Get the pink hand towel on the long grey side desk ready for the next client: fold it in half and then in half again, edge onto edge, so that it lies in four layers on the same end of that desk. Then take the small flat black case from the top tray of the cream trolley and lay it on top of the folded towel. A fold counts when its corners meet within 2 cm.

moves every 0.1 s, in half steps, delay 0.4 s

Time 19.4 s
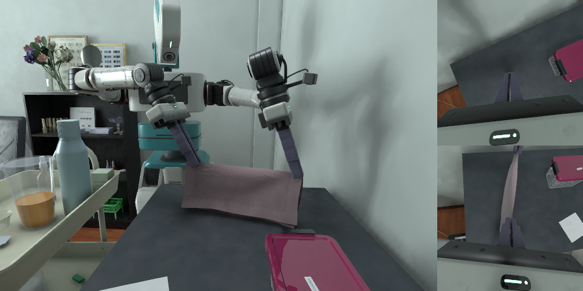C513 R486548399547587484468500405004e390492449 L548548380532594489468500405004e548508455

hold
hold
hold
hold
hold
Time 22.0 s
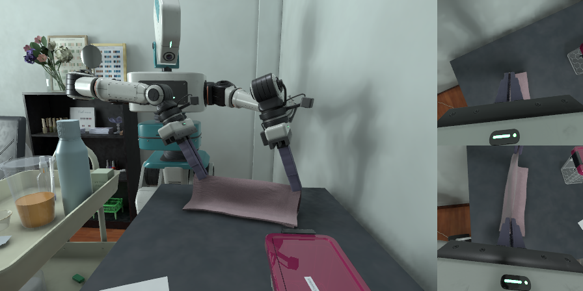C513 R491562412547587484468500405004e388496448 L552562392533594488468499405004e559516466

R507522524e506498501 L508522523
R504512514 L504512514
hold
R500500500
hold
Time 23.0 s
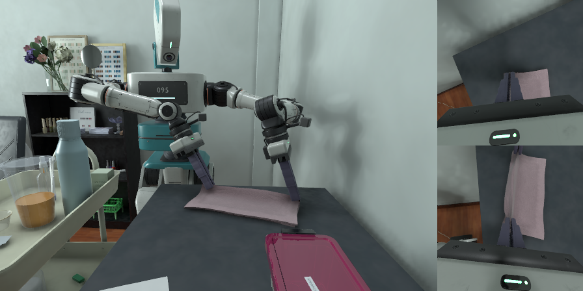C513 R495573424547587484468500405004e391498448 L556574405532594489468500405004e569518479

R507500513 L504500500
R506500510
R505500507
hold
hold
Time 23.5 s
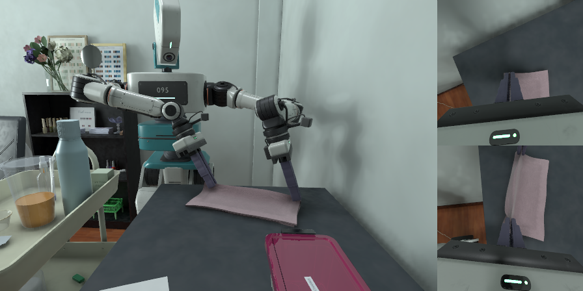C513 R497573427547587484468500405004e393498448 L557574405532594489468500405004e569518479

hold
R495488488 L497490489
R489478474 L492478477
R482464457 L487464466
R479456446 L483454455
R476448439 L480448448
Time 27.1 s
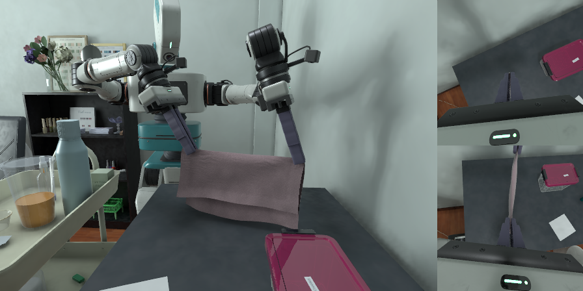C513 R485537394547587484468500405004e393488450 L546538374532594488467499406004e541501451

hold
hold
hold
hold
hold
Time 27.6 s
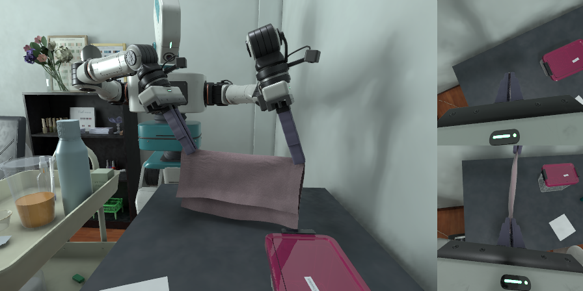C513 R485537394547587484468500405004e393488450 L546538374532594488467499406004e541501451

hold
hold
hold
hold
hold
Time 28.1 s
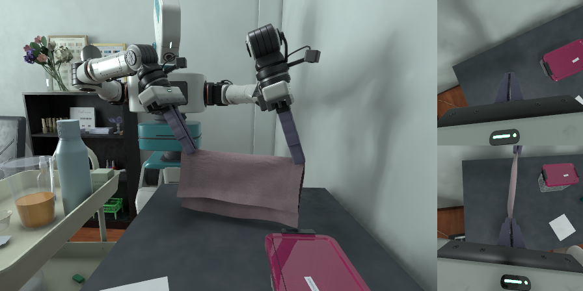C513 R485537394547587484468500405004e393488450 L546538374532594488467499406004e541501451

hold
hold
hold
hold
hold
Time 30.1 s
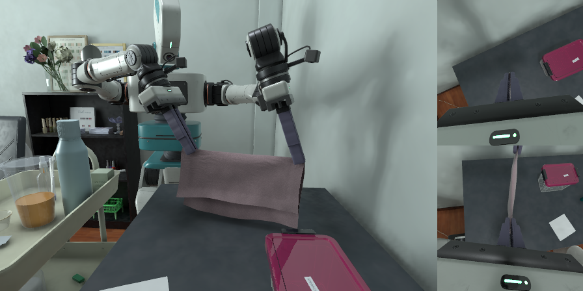C513 R485537394547587484468500405004e393488450 L546538374532594488467499406004e541501451

hold
hold
hold
R500510500 L500510500
R501520503 L500520500503498499500
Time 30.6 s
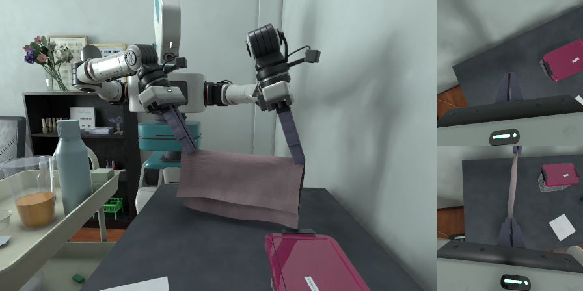C513 R485537394547587484468500405004e393488450 L546538374532594488467499406004e541501451

R503524506 L502526501
R503524511500498500500 L501524503
R505522516 L502520505
R506518519 L500518504
R504516518 L501516503
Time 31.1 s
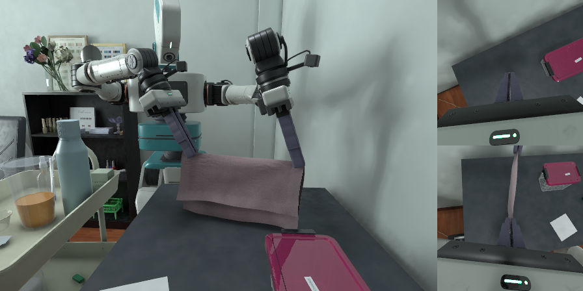C513 R485541394547587484468500405004e392490449 L546541374533594490468501405004e541502450

R504514514 L501514503
R502508508
L502502501
hold
hold
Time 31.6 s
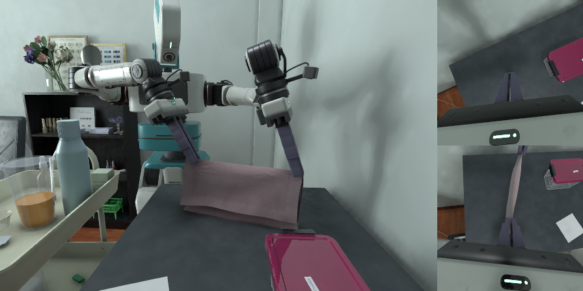C513 R486546398548587484468500405004e391491449 L546546375533594490468501405004e542505451

hold
hold
hold
hold
hold
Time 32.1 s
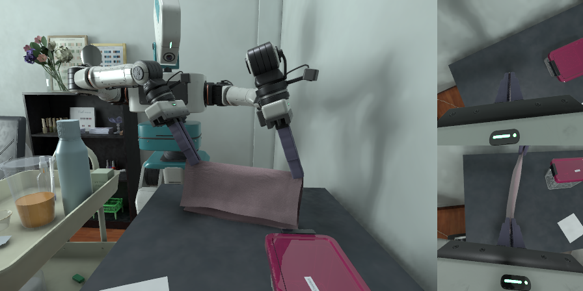C513 R486546399548587484468500405004e390492449 L546546376532594490468501405004e543505452

hold
R503514504 L500516500
R505530512500502500500 L502532505497500501500
R509542525 L508544523
R511546538 L514546542
R516548547 L515548549
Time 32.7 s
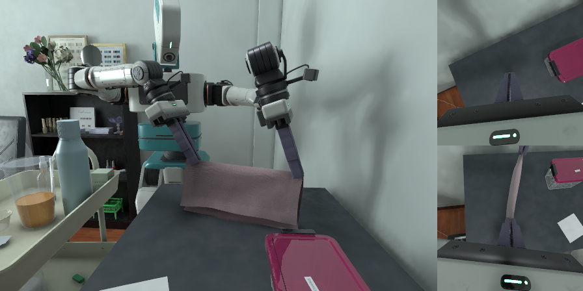C513 R486546399548586484468500405004e390492449 L546546376532594490468501405004e543506452

R515548549 L516548550e547524543
R515548549 L516548550e544518544
R516548547 L516548551
R516548547 L518548551
R515544544 L516544547
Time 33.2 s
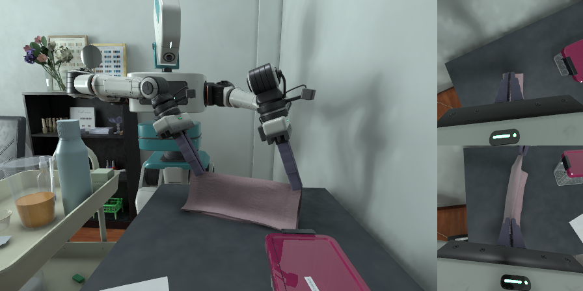C513 R490558408547587483467500405004e388495448 L549559384532594488468499405004e555515461

R512534536 L511536538
R508524527 L508526527
R504512514 L504512514
R501504503 L503502504
L500500500
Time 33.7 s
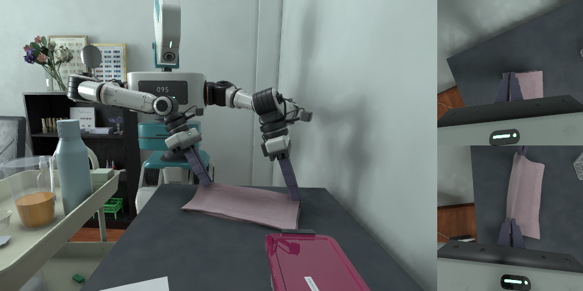C513 R494571420547587483467500406004e390499448 L554571398532594488468499405004e565519473

hold
R500500500500500500531 L500500500500500500531
hold
hold
hold
hold
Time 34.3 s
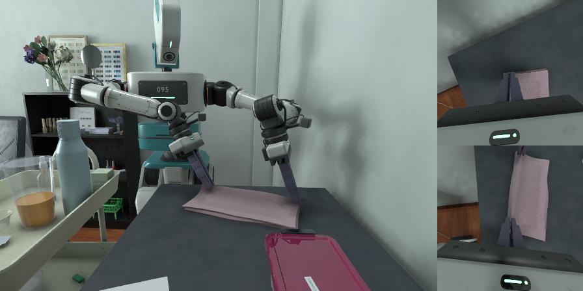C513 R495573423547586484467500405004e391499448 L555574400532594489468500405004e566519475

hold
hold
hold
hold
hold
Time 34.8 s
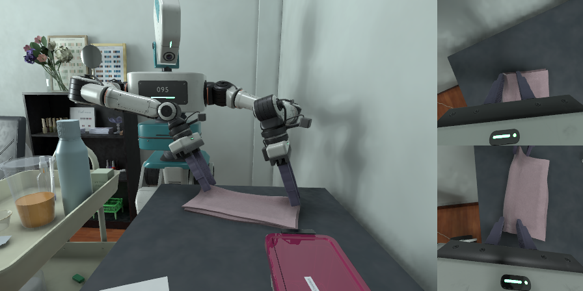C513 R495573423547587484467500405035e391499448 L555574400532594489468500405035e566519475

R500496500 L500498500
R499482497 L499484497
R496462495 L497464494
R489438494 L494440490500504500500
R478424495 L488428489502508501500
R448430504e445454505 L479446493505518503500
R419446516 L469472499507528504500
R405458521 L465490502508534506500
R401462524 L463496501508534506500
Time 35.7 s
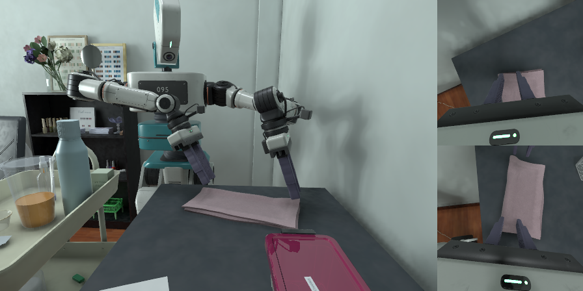C513 R493565422547587484467500405035e389495448 L554566399532594488467500406035e565517473

R400466526 L465498502508534506500
R399466527 L464498503510534507500
R399466527 L466498504510534507500
R400464526 L466500504508534506500
R400466526e411490556 L463500505508534506500
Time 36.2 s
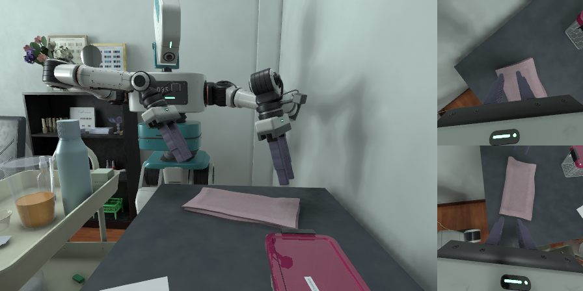C513 R473550426548586483467500406035e367486451 L546558398525596487444503417035e564515470

R400466526 L463498505509534505500
R400466526 L466498504509534505500e494488490
R400466526501500498500 L466498504508534506500e500480496
R402466527498500492500 L466498504508534506500e497486494
R403466528495502484500 L465498506510534507500
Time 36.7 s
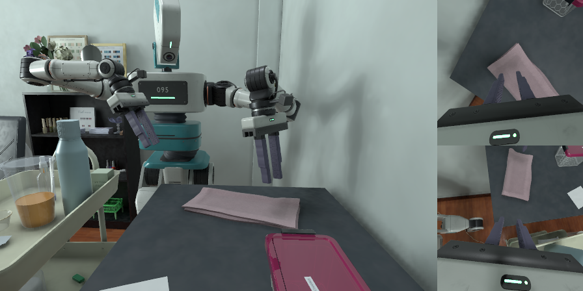C513 R443539434548586483467499406035e336483468 L535558400514598489418505443035e562514468

R411470527493504476500 L465498506510534507500
R419476524489504469500 L466498504508534506500e491490488
R426476524486506467500 L469498506506530506500e492486489
R431476522487506466500 L475496505506526506500e493490492
R434476521488504467500 L482498504504520505500e493494492
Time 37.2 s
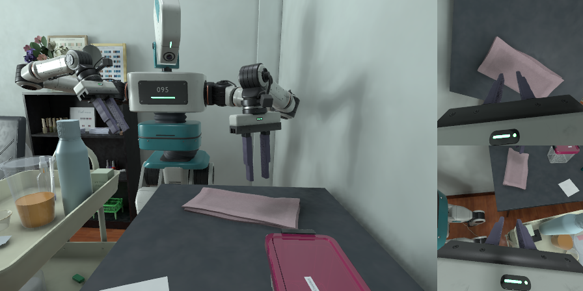C513 R419531441553582480466499406035e317488488 L527557401506600494405504469035e561512466

R434478521488504467500 L487500502504512502500
R437478521489504469500
R446480516489504474500 L498500499500502500500
R462486511492504482500
R475490509495502488500e511518531
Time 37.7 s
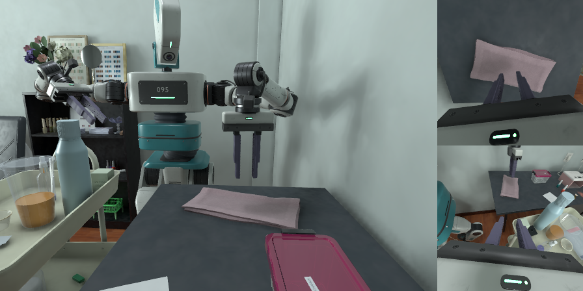C513 R397523448576556467461499408035e307503535 L519557402500600499400500497035e558509463

R486494504497500494500
hold
hold
hold
hold
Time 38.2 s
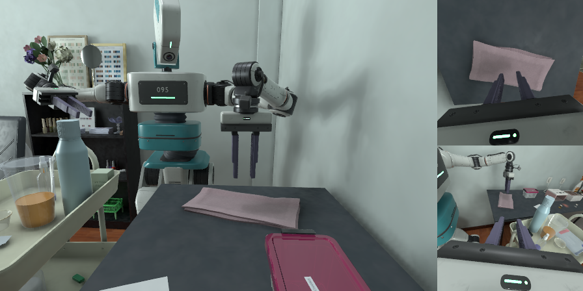C513 R386519452584538461458500409035e311507550 L518557402500600500400500498035e558509463

L499514502500500500526
L499532502500500500540
L498552504500498500540
L498562504500498500540
L499564502500500500540
L499558502500500500540
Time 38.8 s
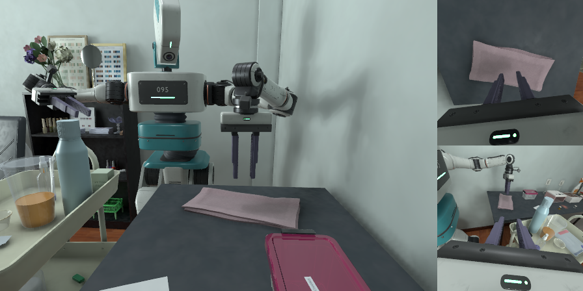C513 R386519452584537461458499409035e311507550 L518558402500600500400500498035e558510463

L499544502500500500538
L500530500
L500514500
L500504500
hold
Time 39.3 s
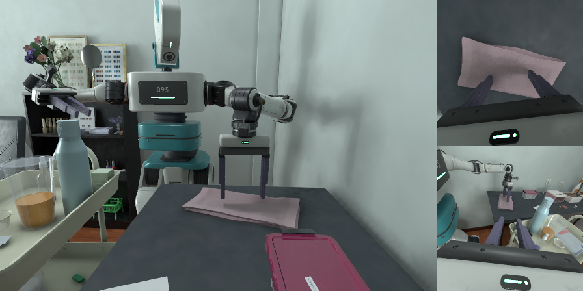C513 R386519452584537461458499409035e311507550 L518573403500600500400500497110e559516465

hold
L500502500
L500504500
L500504500
L500506500
hold
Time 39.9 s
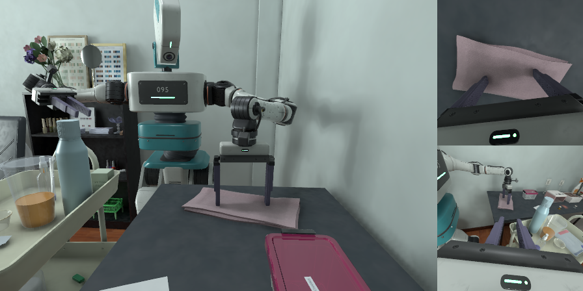C513 R386519452584537461458499409035e311507550 L518577403500600500400500498128e559517466

L500504500
L503504499500498500500
L504504500500492500500
L509504500500486500500
L513504500500482500500
L519504499500476500500
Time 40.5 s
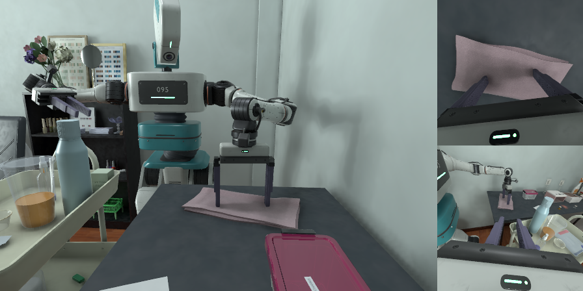C513 R386519452584537461458499409035e311507550 L518578403500600500400500497128e559518466

L523506499503470499500
L525506500503466499500
L526504503500466500500
L527506501500466500500
L525506500500466500500
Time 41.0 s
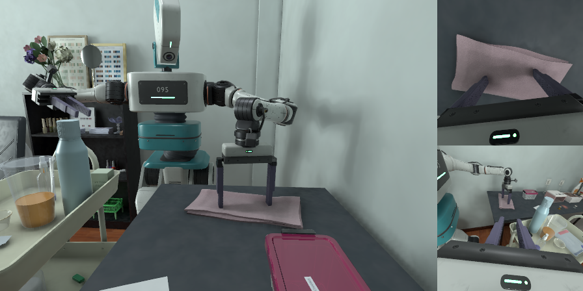C513 R386519452584537461458499409035e311507550 L520578403500600499401499484128e560518467

L527506501501466498500
L528506503501466498500
L526506503500464500500
L526506503500464500500
L527506505500466500500
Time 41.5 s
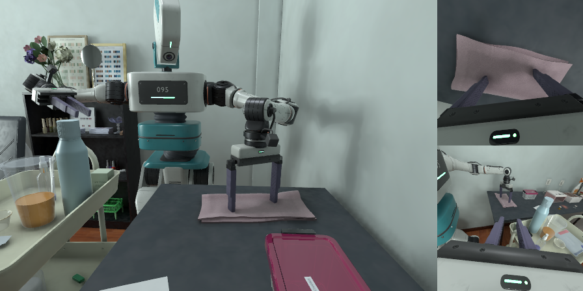C513 R385519452584537461458499409035e311507550 L526578403499600500410499455128e562518469

L526506507501466498500
L526506507501466498500
L525506509502466501500
L527506510502466501500
L528504511500466500500
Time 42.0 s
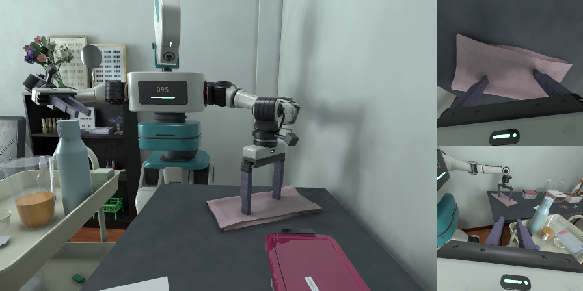C513 R385519452584537461458499409035e311507550 L533578403499600499429499430128e564518472

L527506512500466500500
L526506514500464500500
L525506513501466498500
L525506516501466498500
L525506516500466500500
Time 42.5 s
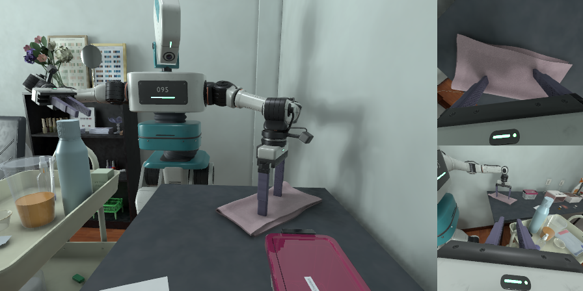C513 R385519452584537461458499409035e311507550 L540578405499600499456499410128e567518476

L525506516502466501500
L525506518502466501500
L526506519500466500500
L526506519500466500500
L525506518500468500500
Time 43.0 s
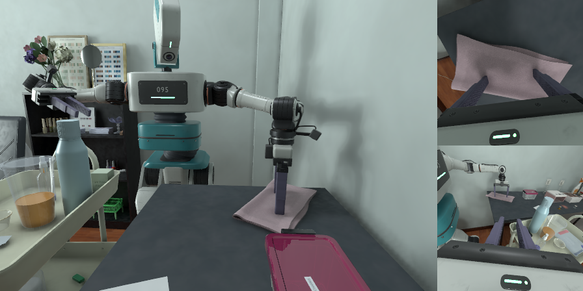C513 R385519452584537461458499409035e311507550 L546578409500600499486499401128e570517481

L522506514501470498500
L518504512503476499500
L515504510502482501500
L511506508500486500500
L508506506500490500500
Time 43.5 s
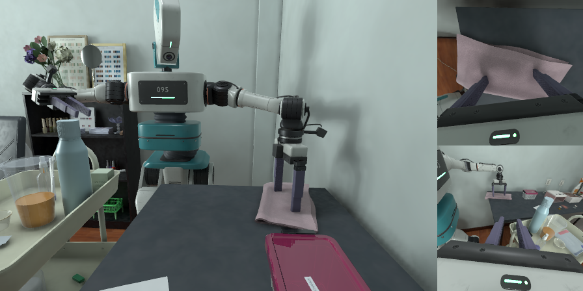C513 R385519452584537461458499409035e311507550 L552578413500600499516499401128e573516486

hold
hold
L502506501501500498500
hold
hold
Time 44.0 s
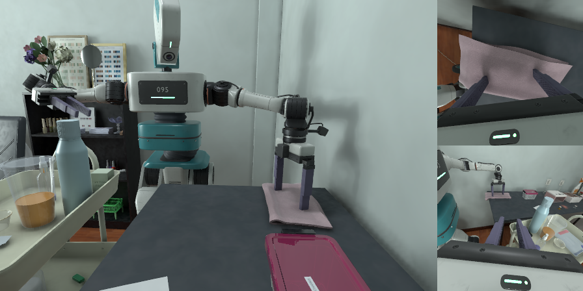C513 R385519452584537461458499409035e311507550 L555578415499600499529500404128e574515488

hold
L503490504
L502472505500500500493
L502452510496502500500
L503442515492506498476
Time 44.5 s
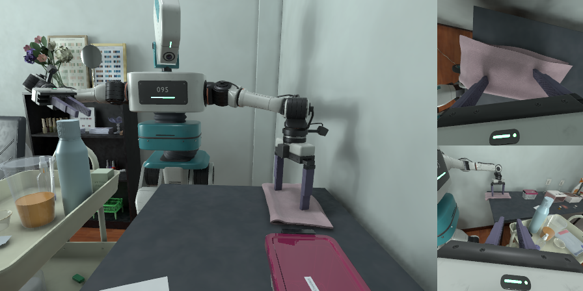C513 R385519452584537461458499409035e311507550 L555578415500600500529500404128e574515487

L507456522485512499500
L506478526479518498479
L507492529475522496500
L507496529475522496482
L506496531476522498500
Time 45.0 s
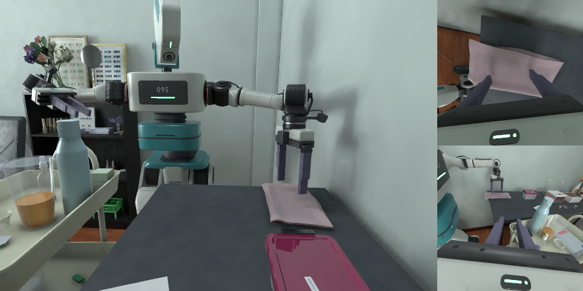C513 R386519452584537461458499409035e311507550 L556568417501600495526495404104e576512491

L505496530476520498488
L505496525479518498500
L503496520483516498495
L501498514488510501500
L502498510493506501500
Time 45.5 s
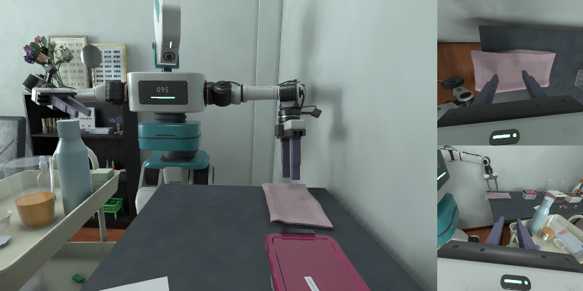C513 R386519452584537461458499409035e311507550 L558566425501596472506472404058e582500513

L502498505496504500500
hold
hold
hold
hold
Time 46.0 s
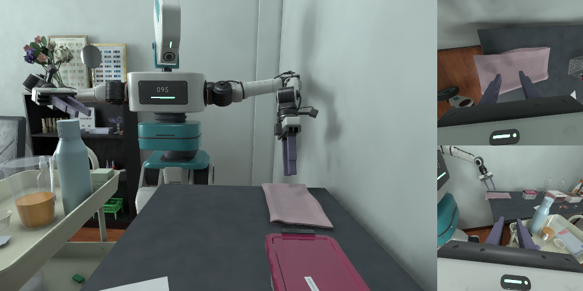C513 R386519452584537461458499409035e311507550 L558565430498592460496460409050e581489527

L501502503494500499500
L502504505487500500500
L502504513478500502500
L502502517471500503500
L503500520467500503500e476474566
L504500522463500501503e475490568
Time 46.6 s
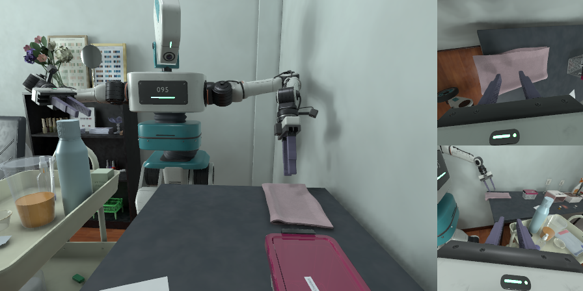C513 R386519452584537461458499409035e311507550 L558565430498591458495458410050e581488529

L503500524463500501500e475510575
L501498532462502502513e470536586
L501496541462502502500
L500498550462500502511
L501500553465500502500
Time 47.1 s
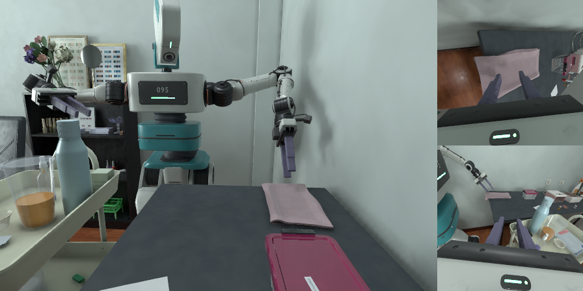C513 R386519452584537461458499409035e311507550 L560566435497573432496432427050e574483549

L501508553467500503505
L502542547472500501500
L501576532479502500500
L497578501488502501500
L497558471495500502488
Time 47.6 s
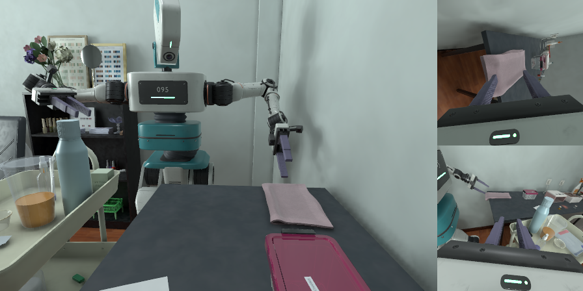C513 R386519452584537461458499409035e311507550 L560565447496545411498411455079e558499575

L497524451
L499498452502500501462
L500480475
L499474502500500500460
L499484511500500500478
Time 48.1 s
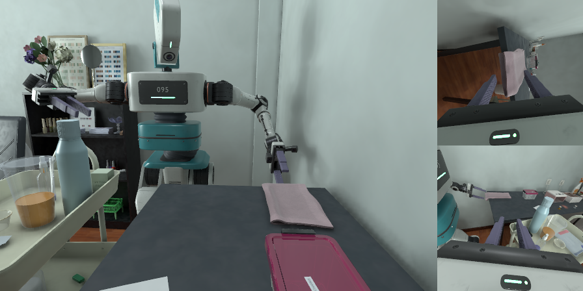C513 R386519452584537461458499409035e311507550 L560580448496530405498405470079e556521575

L501500507500500500490
L503508504500500500490
L502512505500500500495
L500512504500500500495
L501512503
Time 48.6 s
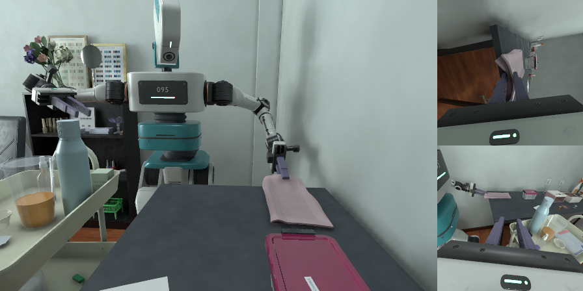C513 R386519452584537461458499409035e311507550 L560576445495531405498405469019e557519574

L501508503
hold
hold
L501496498507500499500
L501488494516500500500
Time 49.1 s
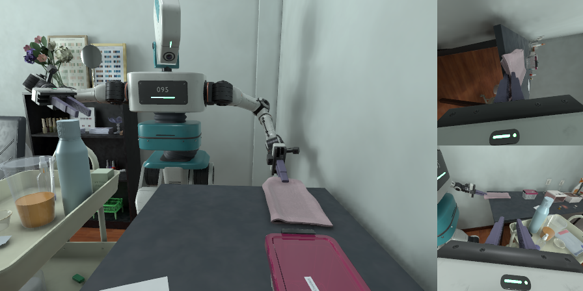C513 R386519452584537461458499409035e311507550 L560579446495530405498405470007e556520574

L500476491523500499500
L499466488528500499500
L499460486532500499500
L499456481535498498500e547390441
L498456478535498498500e538394430
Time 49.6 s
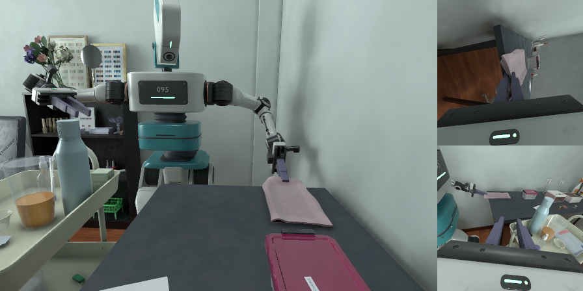C513 R386519452584537461458499409035e311507550 L560577445495535407498406465007e558517573

L498458474535500498500e530408427
L498458470535500498500e524430426
L497454467535500498500e523460433
L496454461533500497500
L496458457530502498500
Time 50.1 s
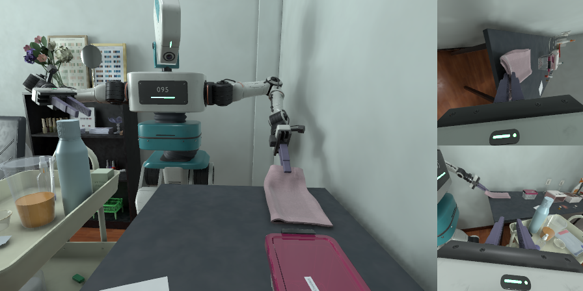C513 R386519452584537461458499409035e311507550 L560567441496562421497421438007e570490560

L498462453530502498500
L497464451529502497500
L495466450529502497500
L498472449529502497500
L499486447529500497500
